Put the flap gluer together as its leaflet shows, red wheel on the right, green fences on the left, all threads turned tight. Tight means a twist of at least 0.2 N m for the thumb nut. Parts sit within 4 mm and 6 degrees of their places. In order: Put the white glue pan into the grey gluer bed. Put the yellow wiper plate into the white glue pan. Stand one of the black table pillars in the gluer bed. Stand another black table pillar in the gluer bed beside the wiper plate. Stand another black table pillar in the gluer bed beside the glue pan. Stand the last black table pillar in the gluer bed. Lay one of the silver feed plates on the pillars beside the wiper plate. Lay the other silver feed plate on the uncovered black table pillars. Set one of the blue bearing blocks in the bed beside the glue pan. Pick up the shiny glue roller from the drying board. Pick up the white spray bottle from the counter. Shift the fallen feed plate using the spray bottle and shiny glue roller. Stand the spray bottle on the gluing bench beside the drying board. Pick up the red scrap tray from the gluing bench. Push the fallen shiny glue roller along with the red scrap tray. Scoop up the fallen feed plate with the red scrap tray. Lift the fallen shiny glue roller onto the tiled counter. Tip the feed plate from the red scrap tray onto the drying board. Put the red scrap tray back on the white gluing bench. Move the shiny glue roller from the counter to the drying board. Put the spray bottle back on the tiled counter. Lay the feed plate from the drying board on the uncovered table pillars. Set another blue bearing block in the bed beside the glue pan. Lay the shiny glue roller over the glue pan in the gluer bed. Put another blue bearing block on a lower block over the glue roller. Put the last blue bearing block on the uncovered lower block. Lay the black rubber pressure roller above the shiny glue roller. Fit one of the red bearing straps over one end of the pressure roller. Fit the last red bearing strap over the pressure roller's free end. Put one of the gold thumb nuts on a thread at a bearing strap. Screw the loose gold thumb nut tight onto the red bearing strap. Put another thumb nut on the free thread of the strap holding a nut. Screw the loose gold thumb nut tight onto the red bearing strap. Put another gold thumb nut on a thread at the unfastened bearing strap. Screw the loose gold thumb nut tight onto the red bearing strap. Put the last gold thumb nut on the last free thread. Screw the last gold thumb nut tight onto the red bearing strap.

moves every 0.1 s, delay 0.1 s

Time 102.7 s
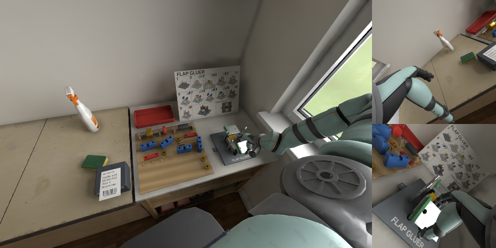C549 R580647342501600501472500596062t513502605i518576605m503576605e613538303 L380588249500600499546499411081t513510603i518411604m503410605e400502169 E473544

R499477499
R498466499
R489467499t500499500i500494500m500494500
R473477499t500499500i500489500m500489500
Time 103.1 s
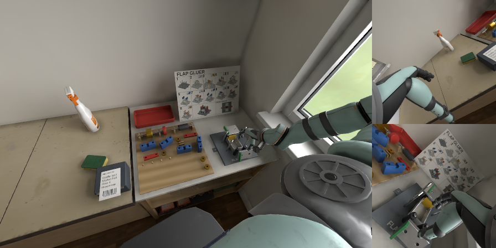C549 R579636342501600501472500596061t512502605i518576605m503576605e616531296 L380588249500600499546499411081t513510603i518411604m503410605e400502169 E473544

R458489500500501500500i500488500m500488500
R447501501t500505500i500499500m500501500
R443509501500501501500t501516500i500496500m500500499e474520542
R443512500t500504500m500497500
